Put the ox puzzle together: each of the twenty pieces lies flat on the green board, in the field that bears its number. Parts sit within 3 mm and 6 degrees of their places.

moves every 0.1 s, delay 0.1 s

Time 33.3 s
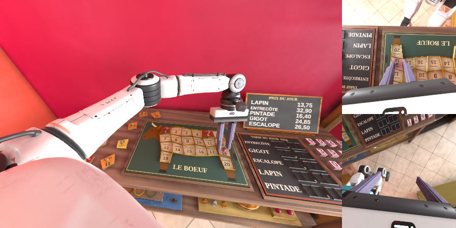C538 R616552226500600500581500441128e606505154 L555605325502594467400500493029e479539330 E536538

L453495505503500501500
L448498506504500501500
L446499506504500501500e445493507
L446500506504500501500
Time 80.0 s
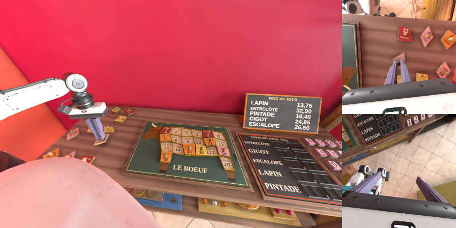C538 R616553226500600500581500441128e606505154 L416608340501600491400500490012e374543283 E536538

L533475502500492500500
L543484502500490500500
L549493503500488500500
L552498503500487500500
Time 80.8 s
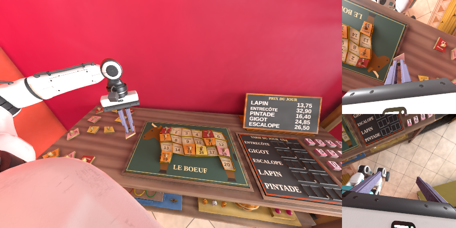C538 R616553226500600500581500441128e606505154 L455597342503600492409500459012e387539307 E536538

L552500503500487499500e534494531
L552500503500487500500e536491529
L553500504501487500500
L553500504501487499500
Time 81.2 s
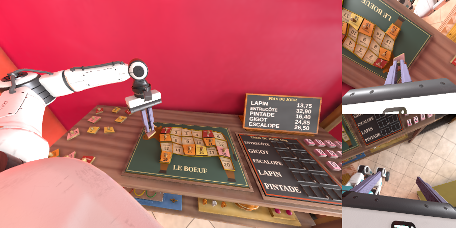C538 R616553226500600500581500441128e606506154 L475598344505600492417500444012e402537321 E536538

L552500503500488499500
L552500503500488499500
L552500503500487499500
L552500503501487499500
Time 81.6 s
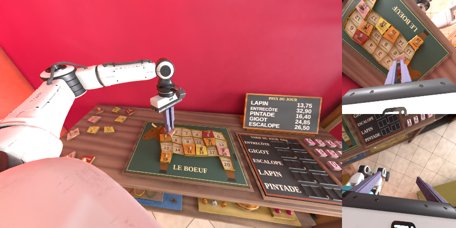C538 R616553226500600500581500441128e606505154 L501597345506600494431500428012e421535332 E536538

L552500503501487499500e546494509
L553500503500487500500
L553499503500488500500
L552500503501488499500
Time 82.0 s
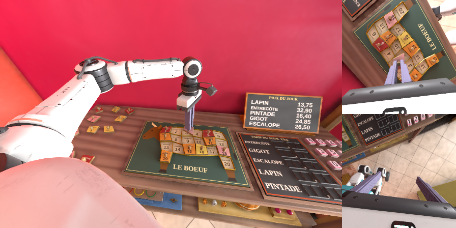C538 R616552226500600500581500441128e606505154 L524596347507600495447499415012e442532336 E536538

L552502503501487499500
L552505503501487499500
L550509503501488499500
L543512503501490499500
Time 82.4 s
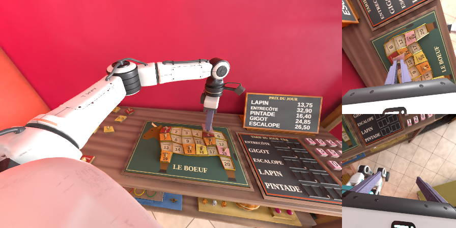C538 R616552226500600500581500441128e606505154 L546598348508600497464500407012e465533334 E536538

L535512503501492499500e535503487
L524510503501494499500
L514506502
L505504501500499500500
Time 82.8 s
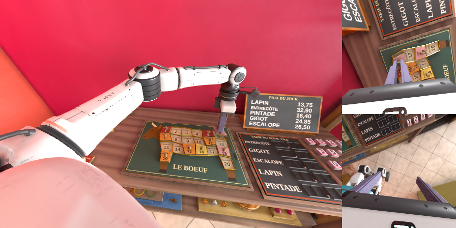C538 R616552226500600500581500441128e606505154 L560602349509600499474501403012e481535329 E536538

L501501500500499500500
hold
hold
L500506502
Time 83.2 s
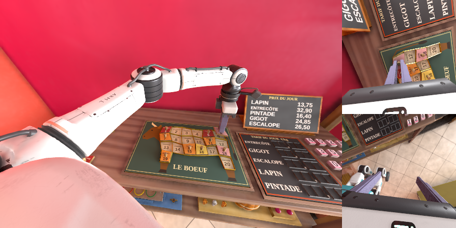C538 R616552226500600500581500441128e606505154 L561603349509600499475501403012e483535328 E536538

L500512503
L500513502
L500510501
L500508500
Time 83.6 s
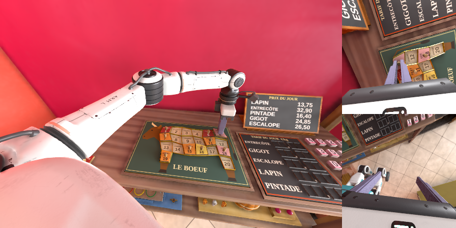C538 R616552226500600500581500441128e606505154 L561607350509600499475501403012e483537328 E536538

L500506500
hold
L500501500500500500517
hold
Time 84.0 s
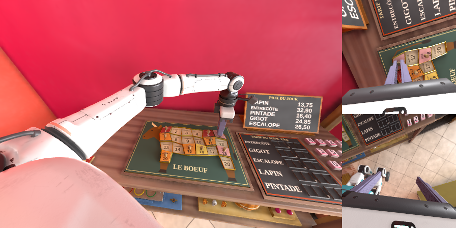C538 R616552226500600500581500441128e606505154 L561609350509600499475501403012e483539328 E536538

hold
hold
hold
hold
hold
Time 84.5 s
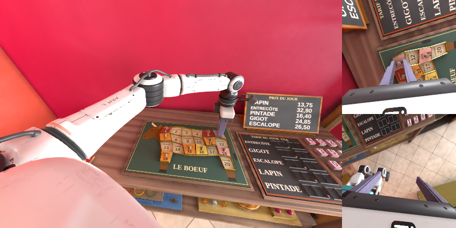C538 R616552226500600500581500441128e606505154 L561609350509600499475501403029e483539328 E536538

hold
L500496500
L498491499
L491486498
L482484496
L470485494
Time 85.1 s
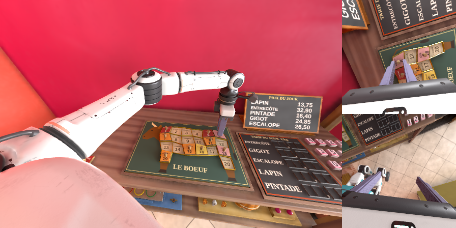C538 R616552226500600500581500441128e606505154 L560607349509600499475501403029e481537329 E536538

L461489491
L453494489e450492513
L448498488
L446500488499501500500
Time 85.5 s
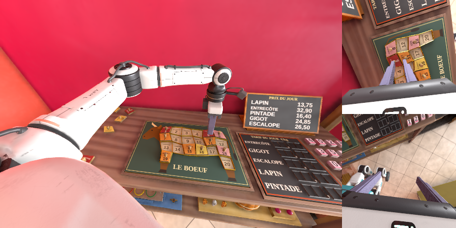C538 R616552226500600500581500441128e606505154 L543601345509600499475502403029e463534335 E536538

L445501488
L445501488499501501500
L446501487
L446501487
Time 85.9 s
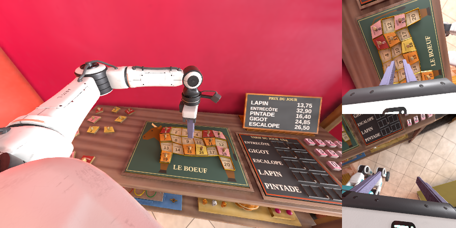C538 R616553226500600500581500441128e606505154 L520602340510600499474502403029e438535336 E536538

L446500488e449499485
L446500488499501501500
L446501487
L446501487
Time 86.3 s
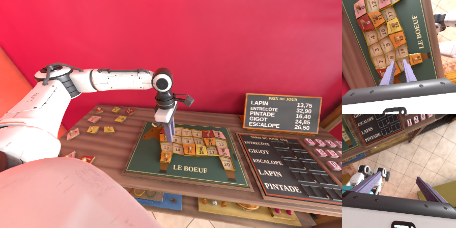C538 R616553226500600500581500441128e606505154 L497602335510600499474502404029e415535329 E536538

L446500488499501501500
L446500488
L446501488
L446501488
